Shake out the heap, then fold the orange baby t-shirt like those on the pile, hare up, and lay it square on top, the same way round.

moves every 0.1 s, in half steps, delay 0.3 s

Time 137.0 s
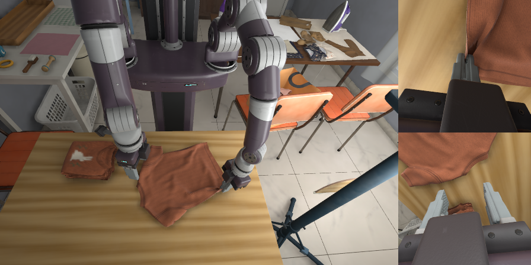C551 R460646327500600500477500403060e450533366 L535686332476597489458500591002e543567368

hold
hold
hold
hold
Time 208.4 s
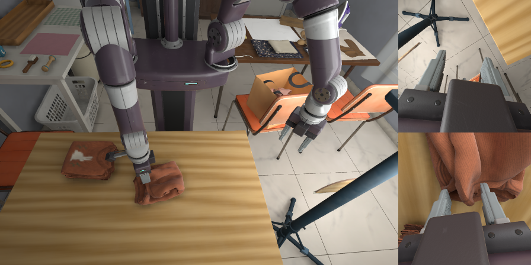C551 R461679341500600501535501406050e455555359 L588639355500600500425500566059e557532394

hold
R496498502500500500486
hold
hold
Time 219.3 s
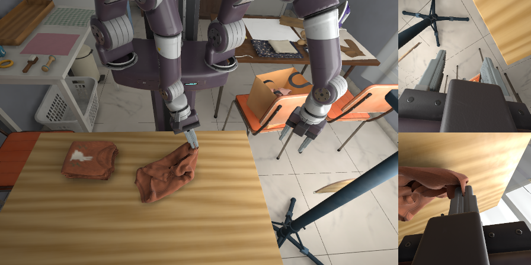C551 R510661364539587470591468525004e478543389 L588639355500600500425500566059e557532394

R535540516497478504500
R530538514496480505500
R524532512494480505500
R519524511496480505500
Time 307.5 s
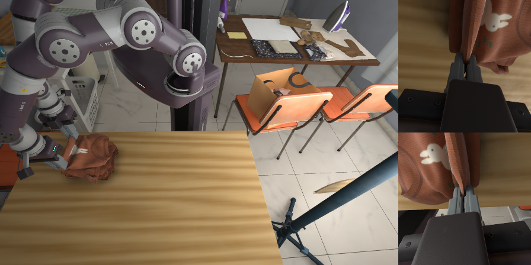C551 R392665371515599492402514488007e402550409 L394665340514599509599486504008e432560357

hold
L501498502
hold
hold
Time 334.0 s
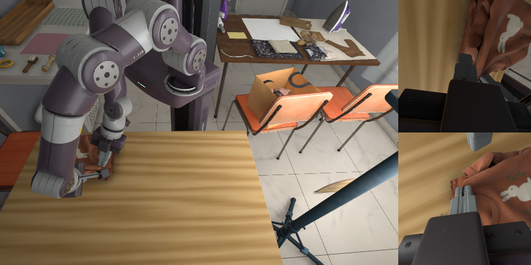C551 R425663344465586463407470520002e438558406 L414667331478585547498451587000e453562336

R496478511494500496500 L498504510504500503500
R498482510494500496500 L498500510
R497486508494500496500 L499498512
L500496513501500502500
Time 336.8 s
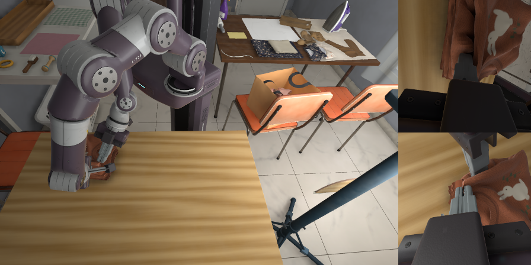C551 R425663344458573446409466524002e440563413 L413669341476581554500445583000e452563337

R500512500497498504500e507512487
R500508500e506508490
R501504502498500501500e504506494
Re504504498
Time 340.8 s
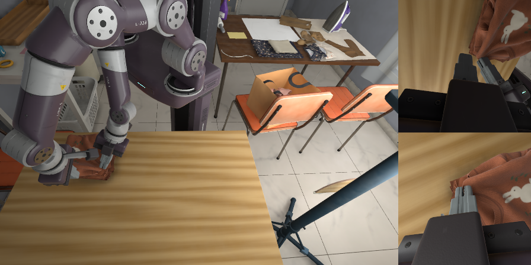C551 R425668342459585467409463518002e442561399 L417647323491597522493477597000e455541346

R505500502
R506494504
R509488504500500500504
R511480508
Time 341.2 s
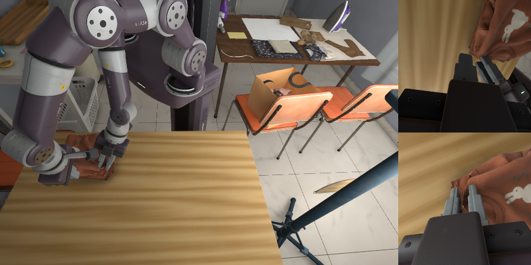C551 R426668342459585467409463518016e442562399 L417647323491597522493477597000e455541346

R512476510
R508472512
R505472513502500499509
R501472515504498495500
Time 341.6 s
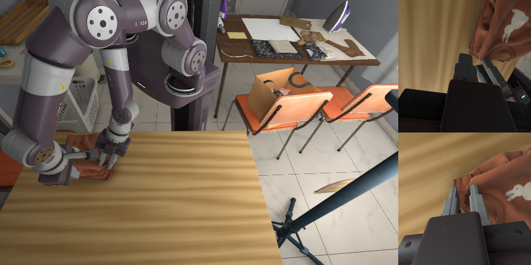C551 R428665343459585467409463518020e443559400 L417647323491597522493477597000e455541346

R497472517507498492508
R491472522509496491500
R487468527509496491508
R483466529508496489500
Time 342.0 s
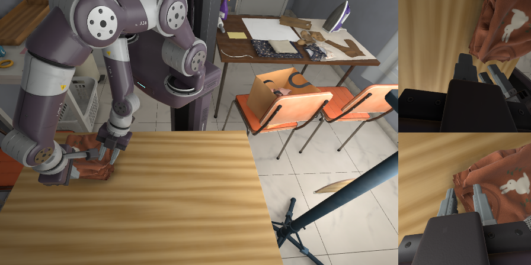C551 R429660345462587468408465516037e442552403 L417647323491597522493477597000e455541346

R478466531508496489507
R474466533509496491500
R472464537511498490508
R472464537511498490500
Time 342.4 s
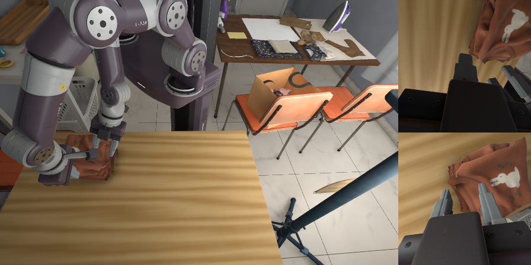C551 R426653351469591472405471511052e437542406 L417647323491597522493477597000e455541346

R470466538509496491507
R469466536509496491500
R467466537509496491508
R469470536511496490500
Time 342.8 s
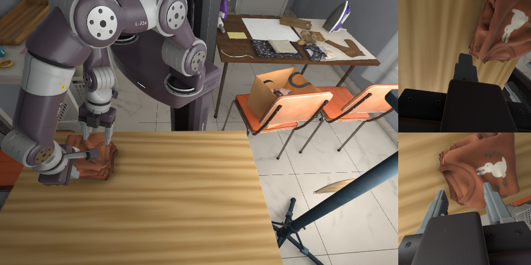C551 R419645359478595479403479506067e431532409 L417647323491597522493477597000e455541346

R472472532512496492507
R474474529510496493500
R478476527509498491508
R480482523511498490500
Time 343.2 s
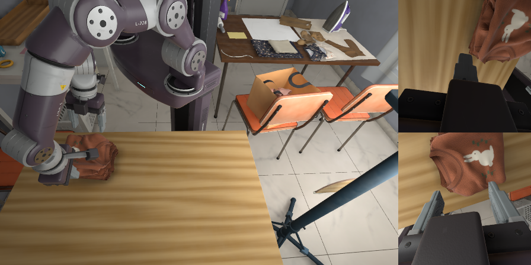C551 R414640366485598484401485502082e425524412 L417647323491597522493477597000e455541346

R486486521510496493500
R493492513506498495500
hold
R501498502
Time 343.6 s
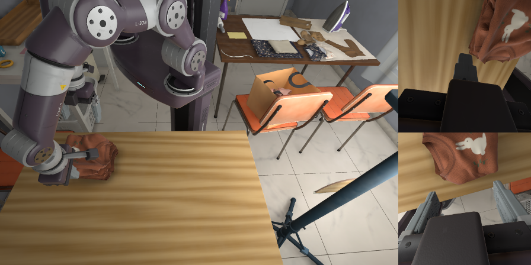C551 R409635371493599491400493498090e421520414 L416647323491597522493477597000e455541346

hold
hold
hold
R498494505 L505490502499500498513
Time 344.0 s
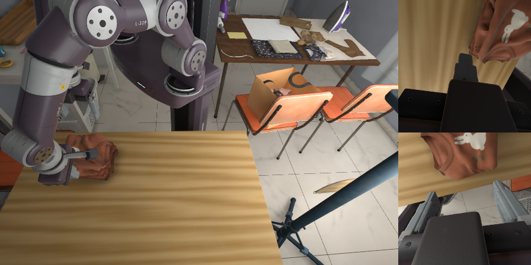C551 R409634371494600493400494498090e420520414 L417647323491597522493477597000e455541346

R497490508 L512482501496500497526
R497486513 L516474501
R498486514 L516472501495500498513
R496484513 L518470500
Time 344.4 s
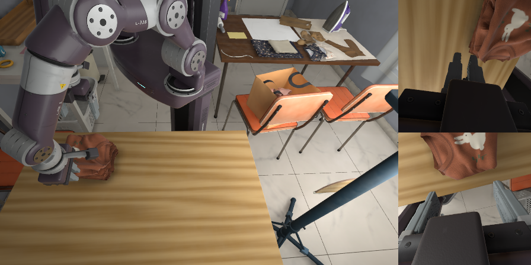C551 R409633372494600492400494498090e420520415 L418645323492597521493478597026e456539347

R496482513 L518468500496502497512
R496482513 L520468499496502497500
R496482513 L518468500496500497513
R496482513 L519468502496500497500
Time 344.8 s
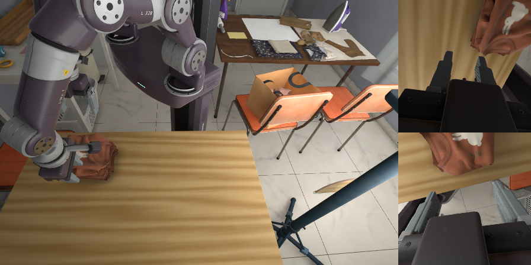C551 R408630375494600492400494498090e420517419 L422638322493598518493481598051e459534349

R496482513 L518468500497500499513
R496484513 L518472500497500499500
R496488511 L515476499496500497513
R497490508 L513480500496500497500
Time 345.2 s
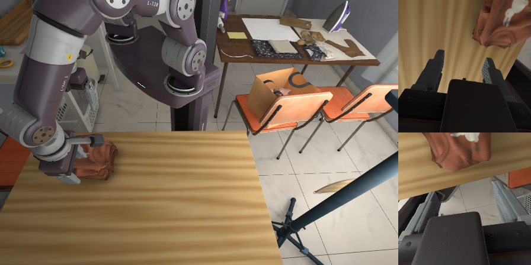C551 R407626377494600492400494498090e420515423 L426632322493599516493484598077e463529352

R497490508 L510482502496500497500
L505490502497500499500
hold
L501498502
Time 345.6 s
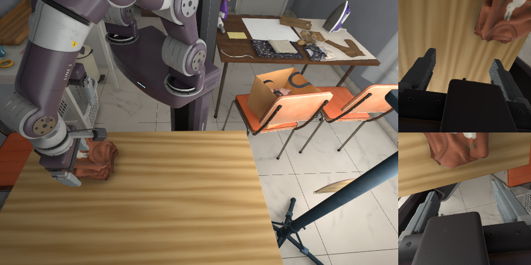C551 R406624379494600492400494498090e420513425 L428628322495599513493487599090e465526354

hold
hold
hold
hold
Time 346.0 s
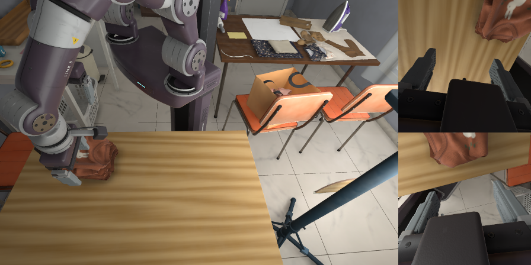C551 R406624379494600493400494498090e420513425 L428628321495599513493487599090e465526354

hold
hold
hold
hold
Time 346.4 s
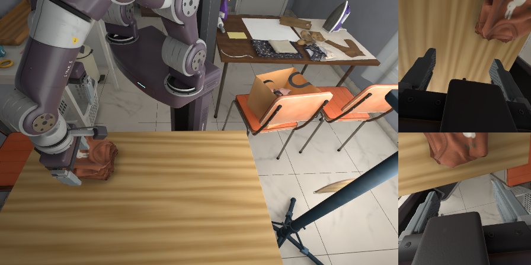C551 R406624379494600492400494498090e420513425 L428628322495599513493487599090e465526354

hold
hold
hold
hold
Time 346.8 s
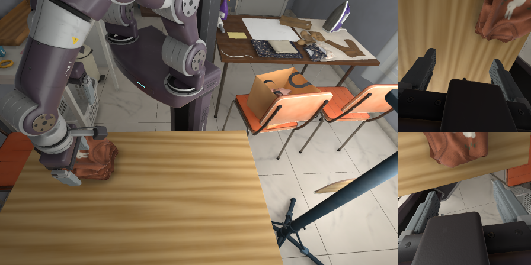C551 R406624379494600493400494498090e420513425 L428628322495599513493487599090e465526354

done
